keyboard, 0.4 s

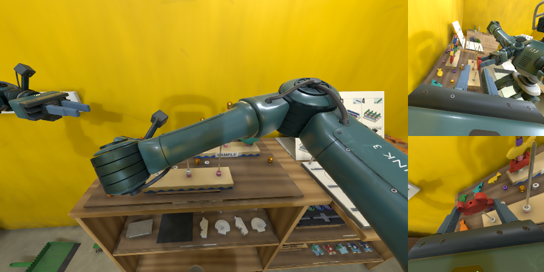R -155 232 321, -21 47 86, 94 33 4, 77. L -357 138 372, 99 16 -6, -6 0 -100, 27. Base. Camera 410, 0 52 86, 100 0 0

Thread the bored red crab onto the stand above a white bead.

R> f31 w1 x3
